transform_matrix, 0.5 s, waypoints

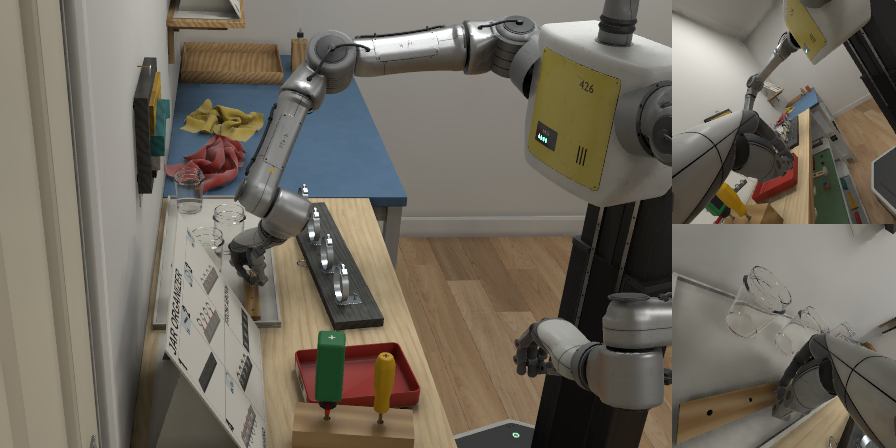R 652 -275 29, -15 -8 -99, 45 -89 0, 0, tips 18 41 122, 19 59 124, 7 47 74, -11 44 66. L 431 372 193, -3 -47 -88, 6 88 -47, 0, tips 19 -53 132, 24 -61 136, 6 -49 132, -11 -55 131. Camera 1207 1177 968, -41 -79 -46, -90 43 6
right matrix: 0.882 0.449 -0.145 0.652 0.442 -0.894 -0.078 -0.275 -0.165 0.005 -0.986 0.029; gripper: 0.000; thumb: 0.018 0.041 0.122; index: 0.019 0.059 0.124; middle: 0.007 0.047 0.074; ring: -0.011 0.044 0.066
left matrix: -0.998 0.056 -0.027 0.431 0.062 0.878 -0.474 0.372 -0.002 -0.475 -0.880 0.193; gripper: 0.000; thumb: 0.019 -0.053 0.132; index: 0.024 -0.061 0.136; middle: 0.006 -0.049 0.132; ring: -0.011 -0.055 0.131

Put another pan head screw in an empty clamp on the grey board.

right matrix: 0.882 0.449 -0.146 0.652 0.442 -0.894 -0.078 -0.275 -0.165 0.004 -0.986 0.050; thumb: 0.018 0.044 0.121; index: 0.020 0.056 0.123
left matrix: -0.998 0.055 -0.027 0.431 0.062 0.879 -0.473 0.372 -0.002 -0.474 -0.881 0.193; thumb: 0.021 -0.074 0.121; index: 0.021 -0.042 0.128; middle: 0.006 -0.047 0.131
